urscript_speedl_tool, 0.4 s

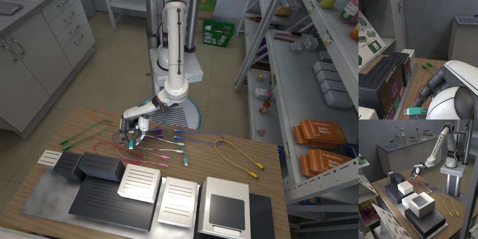R -157 669 338, -16 82 -55, -96 -1 26, 0, tips 14 57 175, 23 88 177, 9 64 89, -14 61 79, -32 60 72. Base. Camera 810, 5 82 57, 100 -5 0

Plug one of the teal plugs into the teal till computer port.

speedl(in_tool([-0.067, 0.140, 0.153, -0.02, -0.21, -0.01]), a=5)
rq_move(255)
set_thumb([0.000, 0.000, 0.000])
set_index([0.000, 0.000, 0.000])
set_middle([0.000, 0.000, 0.000])
set_ring([0.000, 0.000, 0.000])
set_little([0.000, 0.000, 0.000])
set_base([0.000, 0.000, 0.000])
